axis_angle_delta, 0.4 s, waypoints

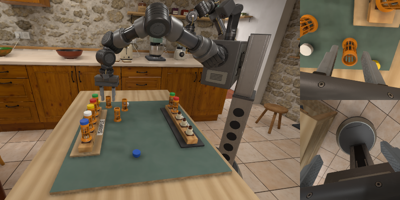R 317 15 1144, 0 0 -100, 0 -100 0, 110. L 449 663 909, 0 0 -100, 82 57 0, 45. Base. Camera -153 1160 1222, 52 -76 -38, -82 -58 5

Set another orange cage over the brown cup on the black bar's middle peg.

right position: 0.0 -0.1 0.0
left position: 0.0 0.0 0.0; rotation: -0.72 0.68 0.17 0.2; gripper: 2.2
base: 0.0 0.0 0.0
